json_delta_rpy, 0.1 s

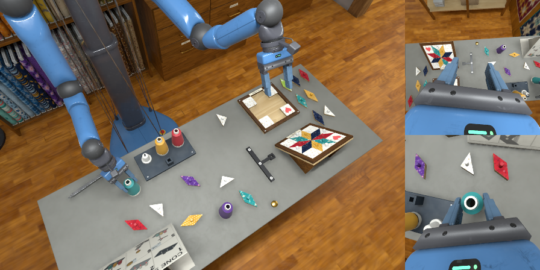R 619 -202 978, 54 19 -82, 34 -94 0, 48. L 750 366 1374, 59 -6 -81, -24 -97 -10, 63. Base. Camera 1042 -123 2005, -39 27 -88, 54 84 1

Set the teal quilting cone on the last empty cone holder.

{"right": {"position": {"x": -8.3, "y": 9.4, "z": 14.4}, "rotation": {"roll": 0.3, "pitch": -0.3, "yaw": 1.5}, "grip": 0.44}}
